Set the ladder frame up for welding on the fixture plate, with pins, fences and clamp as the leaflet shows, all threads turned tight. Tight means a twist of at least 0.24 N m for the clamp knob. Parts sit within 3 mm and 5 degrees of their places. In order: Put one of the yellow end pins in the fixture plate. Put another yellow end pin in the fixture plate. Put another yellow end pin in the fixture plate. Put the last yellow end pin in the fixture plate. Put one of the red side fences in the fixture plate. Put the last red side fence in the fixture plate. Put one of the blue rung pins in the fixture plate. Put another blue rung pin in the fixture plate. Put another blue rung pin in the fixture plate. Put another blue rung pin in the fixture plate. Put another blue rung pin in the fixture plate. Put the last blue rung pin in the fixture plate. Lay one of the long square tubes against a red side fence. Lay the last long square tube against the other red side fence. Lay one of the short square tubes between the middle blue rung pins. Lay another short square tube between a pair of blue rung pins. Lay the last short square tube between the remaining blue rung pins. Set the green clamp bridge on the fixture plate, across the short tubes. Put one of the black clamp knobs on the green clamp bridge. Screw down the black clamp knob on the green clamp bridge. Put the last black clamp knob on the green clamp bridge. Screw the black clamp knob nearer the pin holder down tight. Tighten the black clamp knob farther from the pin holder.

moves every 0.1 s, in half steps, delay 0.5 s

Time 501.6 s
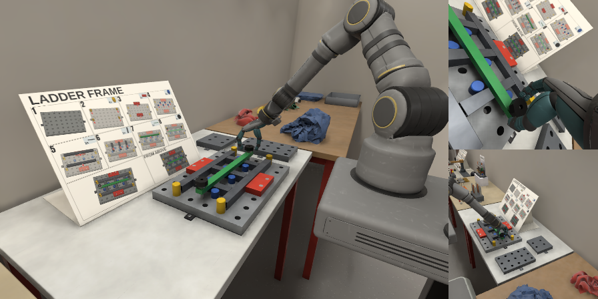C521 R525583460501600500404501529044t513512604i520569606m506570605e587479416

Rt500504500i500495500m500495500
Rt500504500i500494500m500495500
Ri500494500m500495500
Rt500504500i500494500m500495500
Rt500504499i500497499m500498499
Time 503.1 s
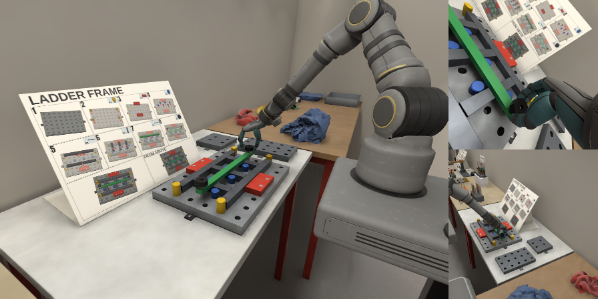C521 R525583460500600501405500533027t513519604i520559605m505559605e589479416

R502498501500580500500t508528490m498485494
R502498501501578498500
R503498499501574498500e464524512
R503498499501552498500t511528490
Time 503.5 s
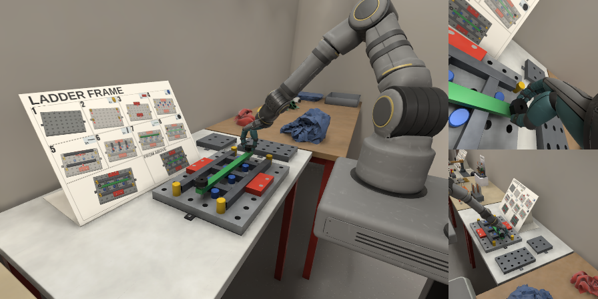C521 R525583460500600500448500586027t511519604i520558605m506560605e589479416

hold
Rt513528490m500486495
hold
hold
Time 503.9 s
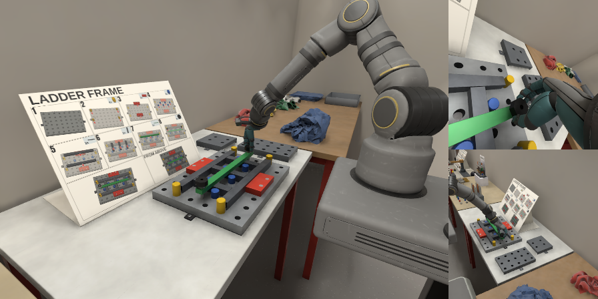C521 R525583461500600500495500600026t508520604i521557605m505559605e582481416

R500498500500530500500
R500498500500560500500t514528490i496485495
R500498500500582500500
R500498500500588500500
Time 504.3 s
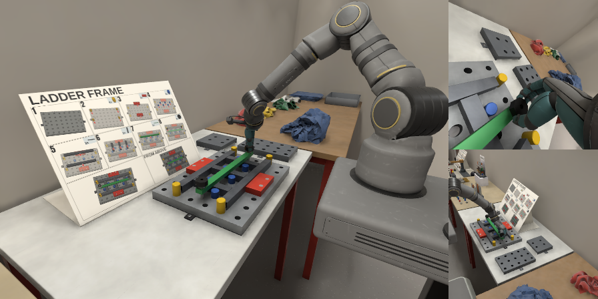C521 R525583461500600500518500598025t508520604i521557605m505559605e579483418

R500498500500588500500t515529489
R500498500500584500500
R500498500498560499500t519529489
hold
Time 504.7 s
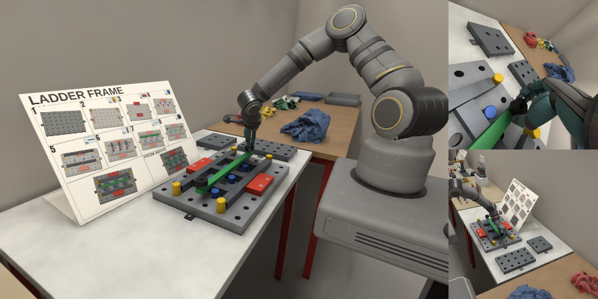C521 R525583461500600500537500593025t508520604i521557605m506559605e577485418

R501498498500512500500
hold
hold
hold
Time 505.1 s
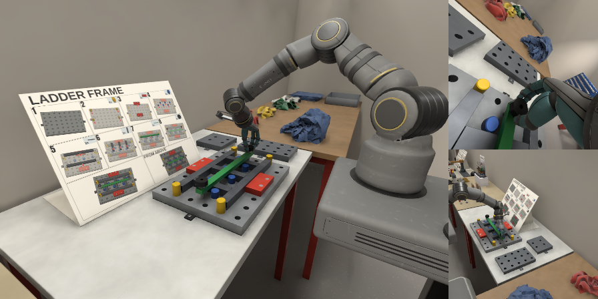C521 R525583461500600500577500564025t505521603i521557605m506559605e569492420

Rt513522494i497488497m498489496
Rt506508499i499496499m499496499
Rt500499500i500501500m500501500
Rt501498500i500502500m501501500
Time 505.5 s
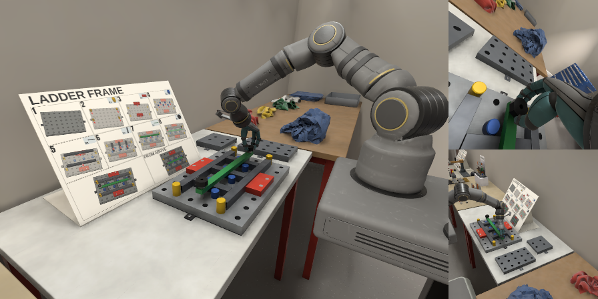C521 R525583461501600500581499558025t505521603i521557605m506559605e568494421

Rt501498500i499502500m501502500
Rt501498500i499502500m500502500
Rt502493500i499505500m500505500
Rt506490501i499510500m499509500
Rt507493501i499510500m499507500
Ri499504500m499503500
Rt504500501
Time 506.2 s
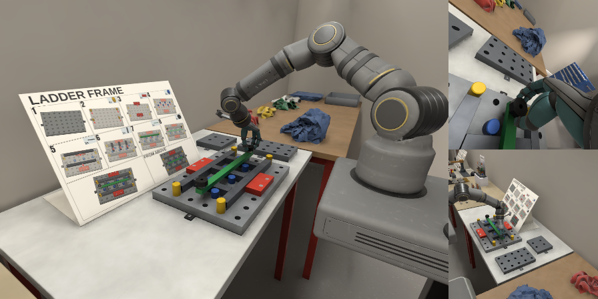C521 R525583460500600500582500557030t504518603i522560605m507561605e568494421

Rt502500500
R500498500
R500488500t501500500
R500474500
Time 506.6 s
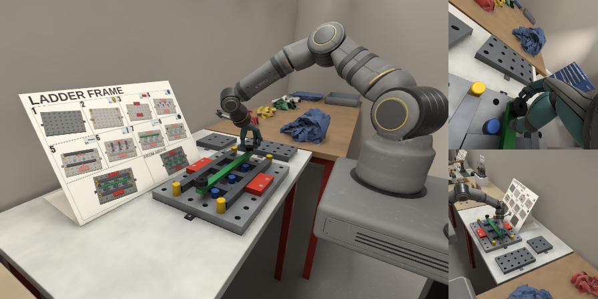C521 R525583460500600500582500557046t509510604i521570606m506569605e568494421

R496456494500496500500
R491448488500488500500
R489458483500480500500
R490476481498472499500
R487490476498466499500
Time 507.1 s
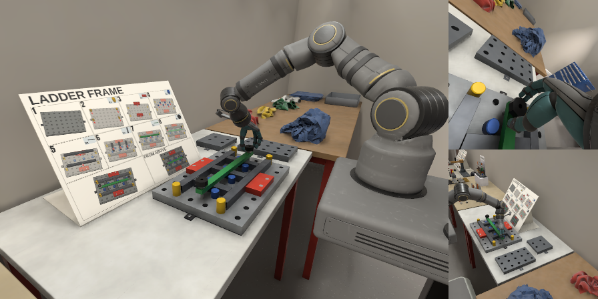C521 R525582460500600500582500557046t512510604i520569606m506569605e568494421

R483494470500458500500e515478488
R479496465500454500500
R478498462500454500500
R476498459500454500500
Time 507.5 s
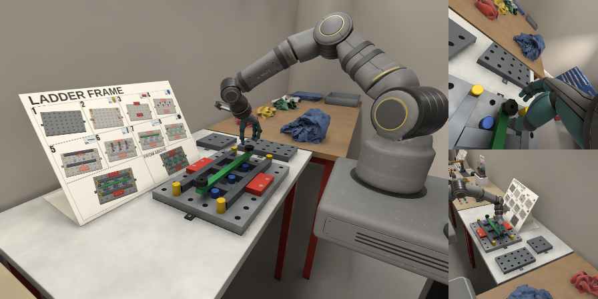C521 R524574458500600500578500563046t512510605i520569606m506569605e569489418

R475498457500454500500
R475498457500452500500
R475498457498452499500
R475498457497452501500
